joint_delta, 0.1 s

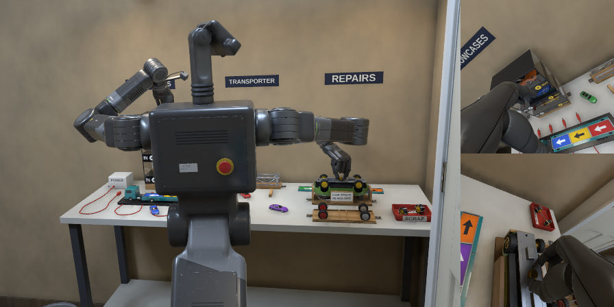R joints 72 53 -79 74 61 -114 147, 451 -482 103, 0 0 -100, -64 -77 0, 5, tips 15 32 124, 16 60 125, 7 45 63, -10 43 56, -22 42 51. L joints 83 43 -49 112 63 -107 53, 475 194 365, 0 0 -100, -100 0 0, 96, tips 15 12 123, 21 -106 124, 4 -106 125, -13 -107 122, -28 -104 102. Torso joints 326. Base. Camera -1241 -144 669, 96 6 -26, 5 -100 -5

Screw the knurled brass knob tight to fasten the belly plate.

R500499500497501501492495t503509497i501492497m500500500r500499500l500500500 L500500500499500501499500 B500500500
